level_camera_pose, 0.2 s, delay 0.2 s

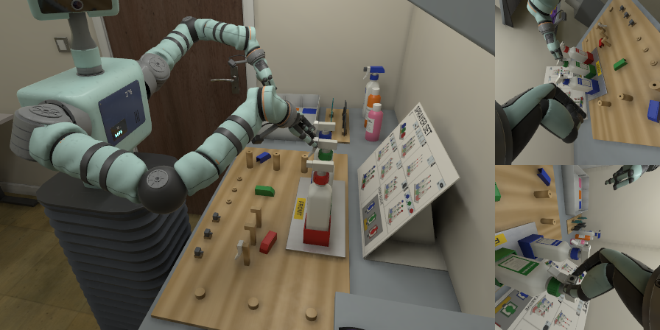R 154 398 757, 68 72 -16, 24 -2 97, 9, tips 14 24 105, 14 52 106, 6 38 53. L 60 377 1080, 32 94 12, -36 0 93, 0, tips 18 -37 67, 14 -40 105, 5 -37 62. Base. Camera 647, -3 52 85, 100 5 0
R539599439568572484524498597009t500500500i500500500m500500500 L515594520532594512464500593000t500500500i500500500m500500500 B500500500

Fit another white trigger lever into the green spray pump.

R537600440570570484524498597000t501509498i501491497
